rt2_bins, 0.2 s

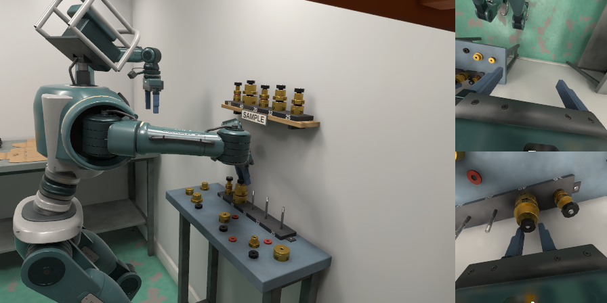R 549 -75 95, 34 2 -94, -6 100 0, 30. L 303 286 313, 0 0 -100, 0 100 0, 110. Base. Camera -48 -1029 494, 46 85 -25, 88 -47 6

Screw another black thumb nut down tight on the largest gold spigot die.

0 105 127 128 128 128 128 185 128 128 128 128 128 128 0 128 128 128
